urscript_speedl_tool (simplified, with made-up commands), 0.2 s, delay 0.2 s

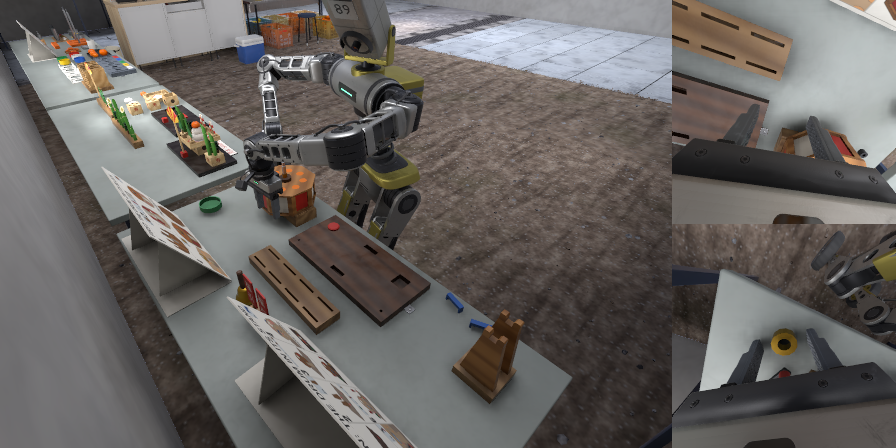R -242 787 1264, 0 100 0, 98 0 -21, 61. L -213 649 872, 0 100 1, -71 -1 70, 66. Base. Camera 800, -1 63 78, 100 1 0

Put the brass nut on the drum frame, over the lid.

right: speedl(in_tool([0.000, 0.000, 0.000, 0.00, 0.00, 0.00]), a=5)
right: rq_move(206)
left: speedl(in_tool([0.000, 0.000, 0.000, 0.00, 0.00, 0.00]), a=5)
left: rq_move(101)
set_base([0.000, 0.000, 0.00])
